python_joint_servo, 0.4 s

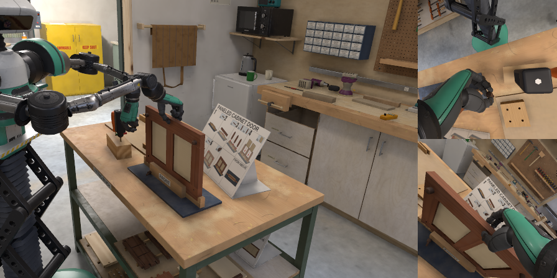R joints 81 4 -74 68 70 -55 5, 548 173 280, 8 11 -99, 54 83 14, 12, tips 21 45 119, 23 73 125, 3 69 124, -10 40 66, -21 39 60. L joints 38 82 -45 122 82 -90 -76, 335 370 174, 19 56 -80, 34 73 59, 8, tips 14 -35 124, 24 -59 125, 6 -57 125, -10 -42 56, -22 -41 51. Torso joints 379. Base. Camera 829 -1026 700, -10 93 -37, 99 13 6
right.servo_j([1.413, 0.069, -1.292, 1.182, 1.230, -0.964, 0.086])
right.gripper.move(0.012)
right.move_thumb(0.021, 0.045, 0.119)
right.move_index(0.023, 0.073, 0.125)
right.move_middle(0.003, 0.069, 0.124)
right.move_ring(-0.010, 0.040, 0.066)
right.move_little(-0.021, 0.039, 0.060)
left.servo_j([0.667, 1.425, -0.792, 2.123, 1.424, -1.562, -1.320])
left.gripper.move(0.008)
left.move_thumb(0.014, -0.035, 0.124)
left.move_index(0.024, -0.059, 0.125)
left.move_middle(0.006, -0.057, 0.125)
left.move_ring(-0.010, -0.042, 0.056)
left.move_little(-0.022, -0.041, 0.051)
torso.move(0.379)
base.move(0.000, 0.000, 0.000)

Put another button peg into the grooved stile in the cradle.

right.servo_j([1.413, 0.069, -1.293, 1.183, 1.229, -0.966, 0.090])
right.gripper.move(0.000)
right.move_thumb(0.022, 0.071, 0.102)
right.move_index(0.021, 0.050, 0.118)
right.move_middle(0.004, 0.051, 0.116)
right.move_little(-0.021, 0.039, 0.059)
left.servo_j([0.569, 1.311, -0.898, 2.272, 0.962, -1.408, -1.007])
left.gripper.move(0.000)
left.move_thumb(0.016, -0.044, 0.121)
left.move_index(0.023, -0.054, 0.123)
left.move_middle(0.006, -0.054, 0.123)
left.move_ring(-0.011, -0.042, 0.056)
left.move_little(-0.021, -0.041, 0.051)
